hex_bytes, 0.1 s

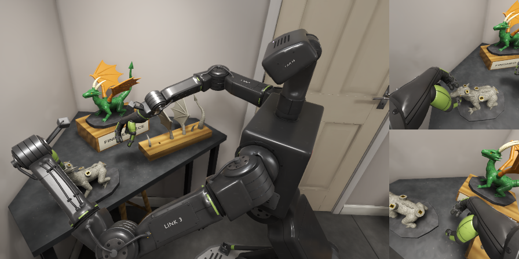R -238 636 833, -16 91 -37, -82 9 57, 40, tips 15 19 124, 23 74 125, 6 74 125, -10 40 66, -21 39 60. L -387 563 599, 22 89 40, 87 1 -50, 22, tips 15 -28 124, 24 -64 125, 6 -66 125, -10 -40 65, -21 -39 59. Base. Camera 771, 4 55 83, 100 -8 0

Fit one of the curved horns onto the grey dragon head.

8008008008008008009528008008008008008008008008008008008008008008008B28D086A8067A6824F7B80D75A7D67F48517EF80084A7E28017FA7DA80A7F47E2800800800
